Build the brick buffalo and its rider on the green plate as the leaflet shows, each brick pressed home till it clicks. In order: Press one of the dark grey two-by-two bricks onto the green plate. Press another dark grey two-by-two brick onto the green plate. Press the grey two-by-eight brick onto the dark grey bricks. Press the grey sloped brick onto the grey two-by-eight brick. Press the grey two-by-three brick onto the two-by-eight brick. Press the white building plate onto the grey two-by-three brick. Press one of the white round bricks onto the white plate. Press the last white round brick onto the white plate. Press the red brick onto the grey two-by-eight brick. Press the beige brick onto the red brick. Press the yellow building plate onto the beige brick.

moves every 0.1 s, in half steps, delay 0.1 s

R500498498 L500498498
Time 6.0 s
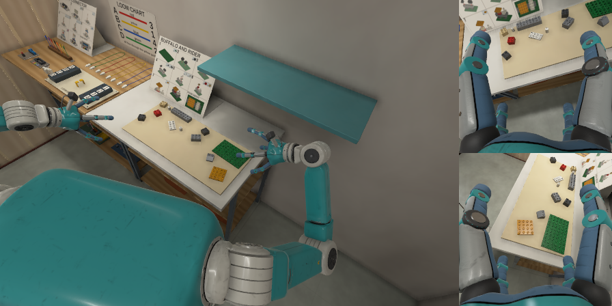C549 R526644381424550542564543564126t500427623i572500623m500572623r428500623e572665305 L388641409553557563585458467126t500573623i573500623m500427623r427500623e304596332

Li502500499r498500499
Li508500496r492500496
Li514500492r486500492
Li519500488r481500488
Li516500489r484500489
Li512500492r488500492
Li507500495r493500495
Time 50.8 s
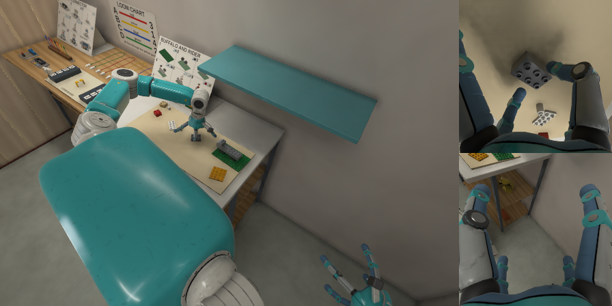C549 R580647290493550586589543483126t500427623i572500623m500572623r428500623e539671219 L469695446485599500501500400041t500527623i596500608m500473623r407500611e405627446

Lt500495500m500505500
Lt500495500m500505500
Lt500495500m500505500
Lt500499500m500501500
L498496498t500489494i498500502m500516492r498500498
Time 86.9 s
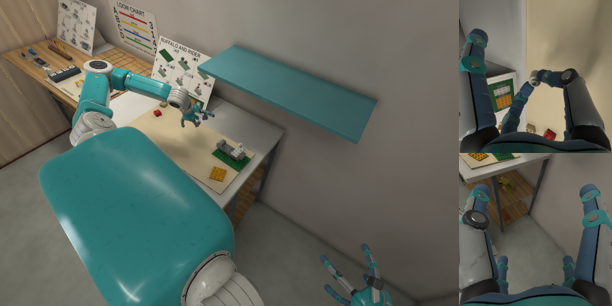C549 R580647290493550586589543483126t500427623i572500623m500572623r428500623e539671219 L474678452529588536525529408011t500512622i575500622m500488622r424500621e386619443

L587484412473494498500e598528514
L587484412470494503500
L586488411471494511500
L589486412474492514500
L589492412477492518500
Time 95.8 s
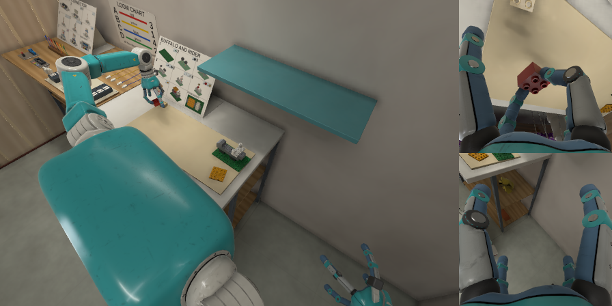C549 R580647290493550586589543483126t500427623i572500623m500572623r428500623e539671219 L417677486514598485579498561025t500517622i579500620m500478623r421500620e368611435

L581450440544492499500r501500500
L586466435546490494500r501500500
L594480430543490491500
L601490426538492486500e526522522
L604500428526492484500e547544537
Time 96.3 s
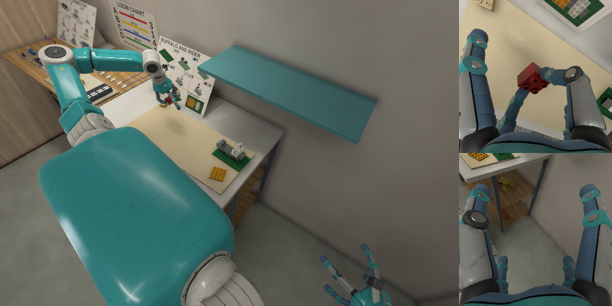C549 R580647290493550586589543483126t500427623i572500623m500572623r428500623e539671219 L438663473514596523574474562025t500517622i575500622m500478623r424500622e365602432

L604506430511494482500
L604512430495496483500
L602516430482496487500
L602520432470498491500
L603522434461498496500
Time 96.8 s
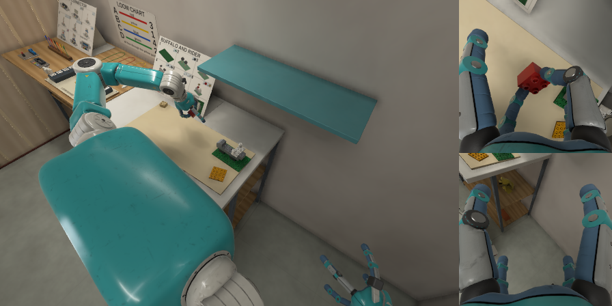C549 R580647290493550586589543483126t500427623i572500623m500572623r428500623e539671219 L469665452527590534565457563025t500517622i575500622m500478623r425500622e383618442

L603526434456498503500
L603530434453498510500
L601534436454498514500
L595534439460498515500
L571530452474500513500
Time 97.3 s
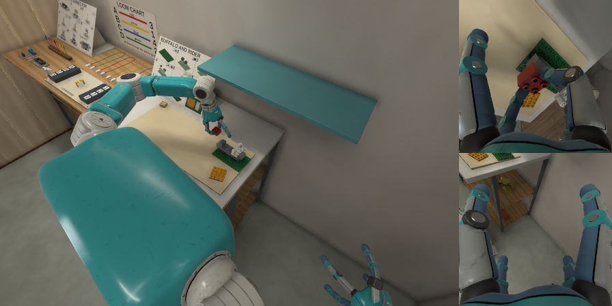C549 R580647290493550586589543482126t500427623i572500623m500572623r428500623e539671219 L494672435523597500564484575025t500517622i575500622m500478623r425500622e414632445

L544524470487500508500
L518526487496498503500
L505530495
L498522500
L498506500
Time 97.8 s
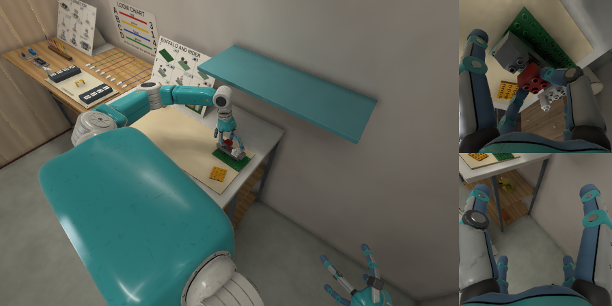C549 R580647290493550586589543483126t500427623i572500623m500572623r428500623e539671219 L508682426515598484563503577025t500517622i575500622m500478623r425500622e428637442

hold
hold
L496498501502502498500
L492500501
L494502501
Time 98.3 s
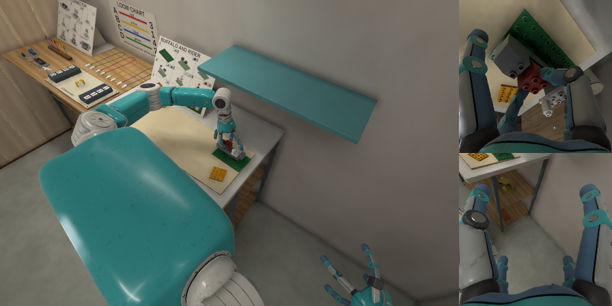C549 R580647290493550586589543483126t500427623i572500623m500572623r428500623e539671219 L507683426516598485564502577025t500517622i575500622m500478623r425500622e428638442

L498504500
L500506500
L498506500
L498510498
L498514498
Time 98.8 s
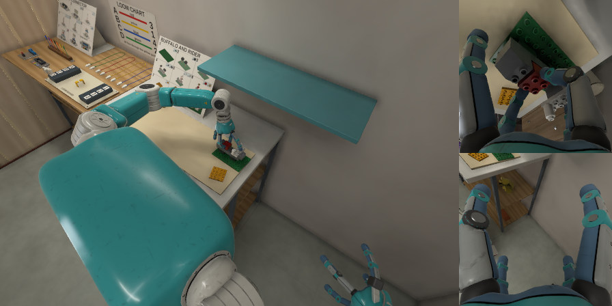C549 R580647290493550586589543483126t500427623i572500623m500572623r428500623e539671219 L507685426516597485564502577025t500517622i575500622m500478623r425500622e427638442

L498518498
L498522500t500476484
L498524500
Lt500475483m500538474
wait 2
L498510500500500502500
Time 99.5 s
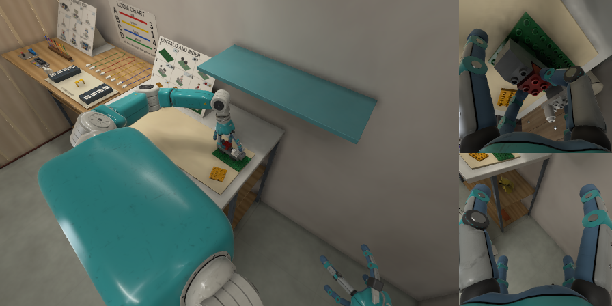C549 R580647290493550587589543483126t500427623i572500623m500572623r428500623e539671219 L507685426517597485564501577025t500516621i575500622m500478622r425500622e426639442

L498500500500500500500
L500496500
L500492500
hold
hold
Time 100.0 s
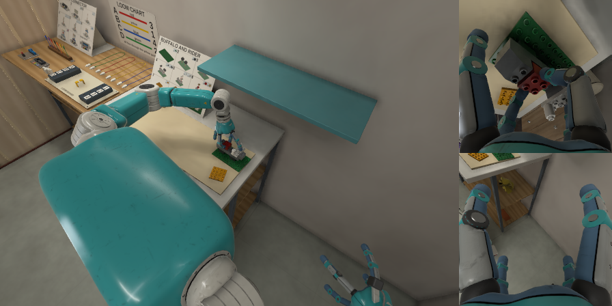C549 R580647290493550586589543483126t500427623i572500623m500572623r428500623e539671219 L507685426517597484564501577025t500516621i575500622m500478623r425500622e426639442

hold
L498496498498500500500
L496494499496500501500
L496496501
L498500500
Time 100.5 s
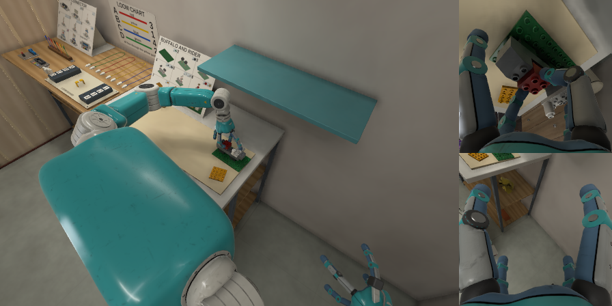C549 R580647290493550586589543483126t500427623i572500623m500572623r428500623e539671219 L507684426517597483564502577025t500516621i575500622m500478623r425500622e426638442

L500504500
L500506498
L500510498
L500514498
L498518500
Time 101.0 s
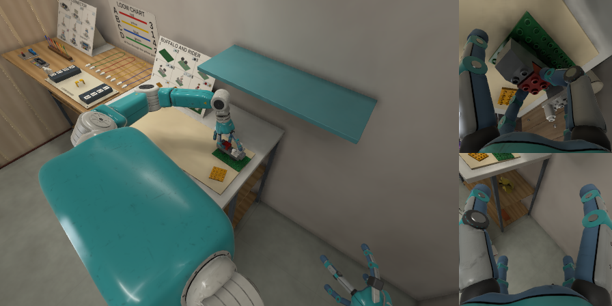C549 R580647290493550586589543483126t500427623i572500623m500572623r428500623e539671219 L507685426517597483564502577025t500516621i575500622m500478622r425500622e426639442

L498520500
hold
hold
L498516498501498504500
hold
hold
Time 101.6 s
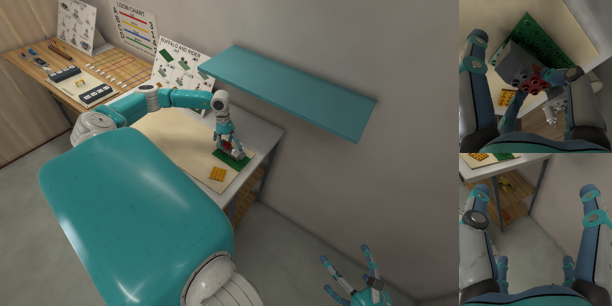C549 R580647290493550586589543483126t500427623i572500623m500572623r428500623e539671219 L507686426517597483564502577025t500516621i575500622m500478622r423500621e426640442

L498506500500500500500t500481489m500531481
L498498500t500493497m500512496r501500500
L500498500t500501500m500499500r499500500
L500496500t500502500m500498500r499500500
L498484500t500503500m500498500
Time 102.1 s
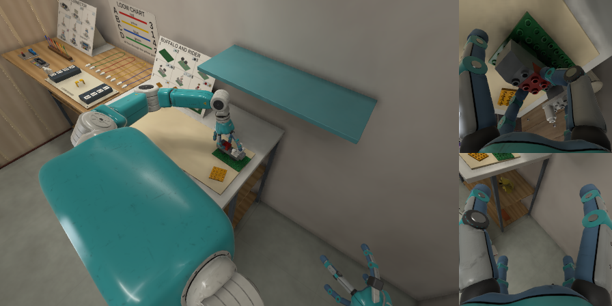C549 R580647290493550586589543483126t500427623i572500623m500572623r428500623e539671219 L507686426517597482564502577026t500517622i575500622m500477623r424500621e426639442

L496472503t500504500m500497500
L488470510504498499500t500512501i510500495m500490500r491500495
L471476523510496498500i512500494m500492500r488500493
L443482548523494494500t500509501i512500493
L418486568535490492500t500504500i510500493m500498500r489500492
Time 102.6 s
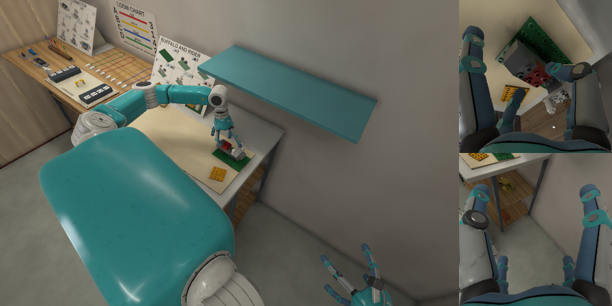C549 R580647290493550586589543483126t500427623i572500623m500572623r428500623e539671219 L504681429518597486563499578046t500528623i582500619m500469623r417500618e423636443

L406492579543488489500t500502500r491500493
L406496581545486488500i506500495
L406500581543488491500t500501500i505500496
L406502581539488493500i505500496
L406504583530488497500r499500499
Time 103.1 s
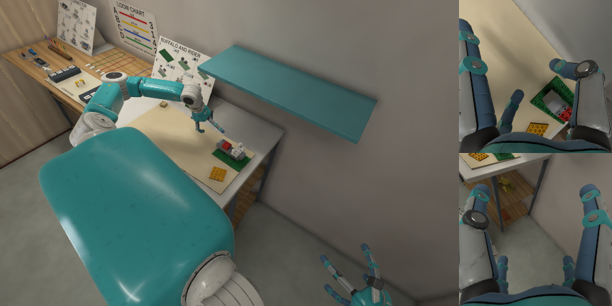C549 R580647290493550586589543483126t500427623i572500623m500572623r428500623e539671219 L480679451526593525553464577052t500532623i589500615m500467623r405500609e394629445

L407506585520488501500e423458478
L407508587512490508500
L407508587500490512500i503500497
L409508586489488518500i503500497
L409508586481488521500
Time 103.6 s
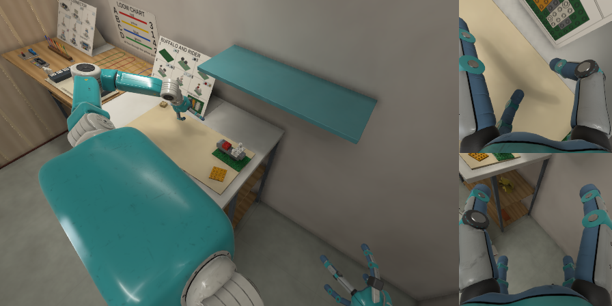C549 R580647290493550586589543483126t500427623i572500623m500572623r428500623e539671219 L455681474519589542547454576052t500533623i591500613m500467623r404500609e375619439

L409512586474488525500i504500497
L411514586468488526500
L415518583468490526500
L418520579472490525500i503500497
L434522564479492520500i503500497
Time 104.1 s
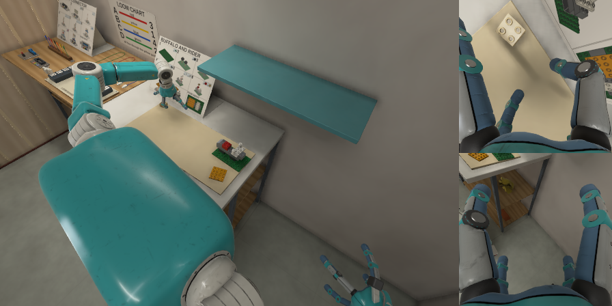C549 R580647290493550586589543483126t500427623i572500623m500572623r428500623e539671219 L430686497495598519545485588052t500533623i593500611m500467623r404500609e378620441

L453522544488494514500
L473516523i502500498
L489508508501500504500
L496502501500500502500
Li502500498
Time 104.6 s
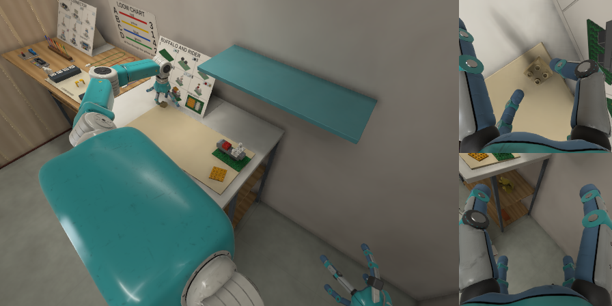C549 R580647290493550586589543483126t500427623i572500623m500572623r428500623e539671219 L419691507484598508542500591052t500533623i593500612m500467623r404500609e388625444

L500498500
Li502500498
Lt500498500i505500496m500502500
L500506500t500495500m500505500
L500518500
L500524500498500498500t500496500m500505500
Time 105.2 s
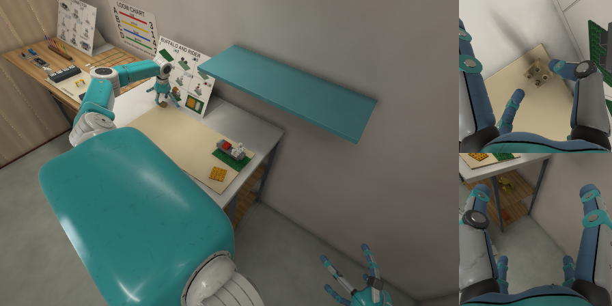C549 R580647290493550586589543483126t500427623i572500623m500572623r428500623e539671219 L419692507483598508542500591047t500530623i594500610m500470623r404500609e389625444

L500520500t500496500m500505500
L500510498t500496500m500505500
L500502498t500496500m500505500
Lt500496500m500505500
L500498500t500496500m500505500
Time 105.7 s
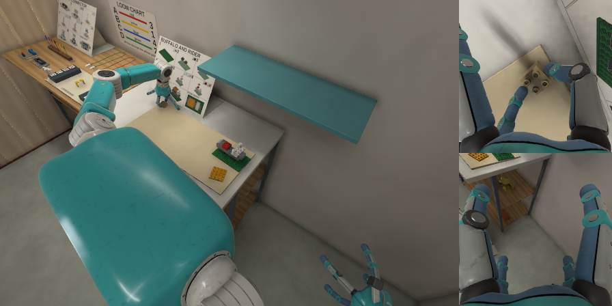C549 R580647290493550586589543483126t500427623i572500623m500572623r428500623e539671219 L419697507484598506542501591034t500524623i596500609m500476623r404500609e390628444

Lt500496500m500505500
Lt500496500m500505500
L500490500t500492497i499500500m500512495r501500501
L500482500t500482490i498500502m500527484r505500504
L498470500t500474482i495500504m500537471
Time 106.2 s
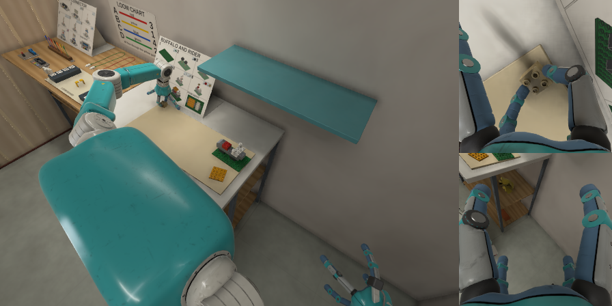C549 R580647290493550586589543483126t500427623i572500623m500572623r428500623e539671219 L420696507484598506542501591027t500520623i595500610m500480624r404500609e390627444

L498460498t500474482i494500504r505500504
L500468498t500474483i494500505m500537472r505500504
L500486498i495500504r505500504
Li494500504r506500504
Li495500503r506500504
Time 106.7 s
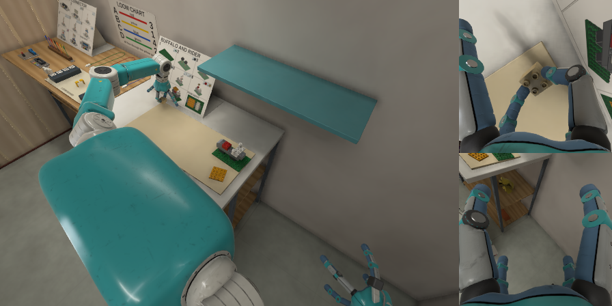C549 R580647290493550586589543483126t500427623i572500623m500572623r428500623e539671219 L420690507484598507542501591025t500519622i587500616m500481623r411500615e388624444

Li498500501r506500504
L500496500i497500502r506500503
L502496498t500475484i496500502m500538471r506500503
L519490481506512497500
L540482459513528494500i498500501r505500502
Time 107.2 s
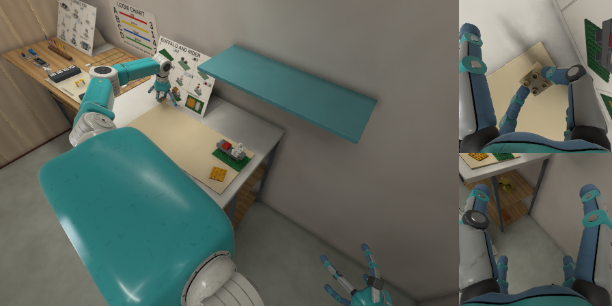C549 R580647290493550586589543483126t500427623i572500623m500572623r428500623e539671219 L420689507484598506542501591025t500519622i582500619m500481623r420500620e388624444

L554480444519536491500i498500501
L559482439520538488500
L560484437522538488500
L560484437523540490500
L562484437523540490500
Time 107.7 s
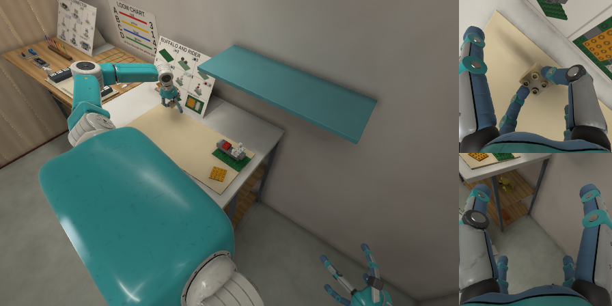C549 R580647290493550586589543483126t500427623i572500623m500572623r428500623e539671219 L435685492499596529569480569025t500519622i579500621m500481623r424500621e376618440

L564486437523540492500
L566486432521542494500
L569486430518544497500
L573484429514544502500e522510511
L575484429509544505500e531510515
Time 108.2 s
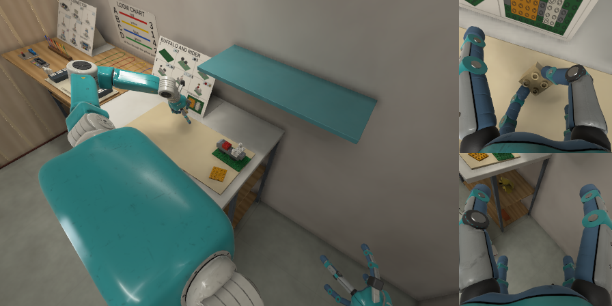C549 R580647290493550586589543483126t500427623i572500623m500572623r428500623e539671219 L454681474519588543588466532025t500519622i578500621m500481623r424500621e374617439

L577486428503544508500
L577488426500544512500
L577486428496544515500
L575486429495544517500
L574488431493544519500
